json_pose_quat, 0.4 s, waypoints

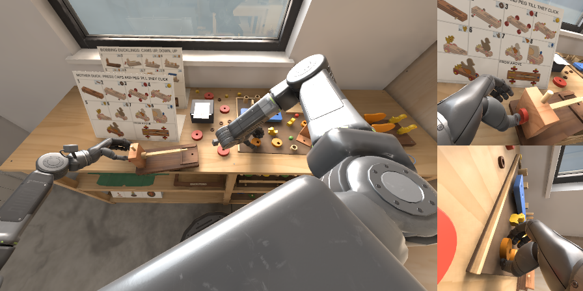R 340 -384 22, -43 -56 -71, 74 -67 7, 42, tips 15 20 124, 21 79 125, 4 76 125, -12 73 121, -27 75 109. L 523 153 63, -23 -70 -67, -95 31 0, 40, tips 15 -19 124, 21 -75 125, 4 -75 125, -12 -75 122, -27 -77 110. Base. Head -27 55. Camera 66 -32 603, 49 -26 -83, -46 -89 1
{"right": {"position": [0.340, -0.384, 0.022], "rotation": [0.184, 0.850, 0.364, -0.334], "gripper": 0.042, "thumb": [0.015, 0.020, 0.124], "index": [0.021, 0.079, 0.125], "middle": [0.004, 0.076, 0.125], "ring": [-0.012, 0.073, 0.121], "little": [-0.027, 0.075, 0.109]}, "left": {"position": [0.523, 0.153, 0.063], "rotation": [0.327, 0.536, -0.741, 0.238], "gripper": 0.040, "thumb": [0.015, -0.019, 0.124], "index": [0.021, -0.075, 0.125], "middle": [0.004, -0.075, 0.125], "ring": [-0.012, -0.075, 0.122], "little": [-0.027, -0.077, 0.110]}, "base": [0.000, 0.000, 0.000], "head": [-0.475, 0.968]}

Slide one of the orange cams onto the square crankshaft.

{"right": {"position": [0.341, -0.381, 0.038], "rotation": [0.178, 0.854, 0.370, -0.319], "gripper": 0.026, "thumb": [0.016, 0.030, 0.123], "index": [0.021, 0.070, 0.125], "middle": [0.004, 0.073, 0.125], "ring": [-0.012, 0.070, 0.121], "little": [-0.027, 0.072, 0.109]}, "left": {"rotation": [0.327, 0.537, -0.740, 0.238], "thumb": [0.016, -0.019, 0.124], "index": [0.022, -0.074, 0.125], "ring": [-0.012, -0.076, 0.122]}, "head": [-0.476, 0.967]}
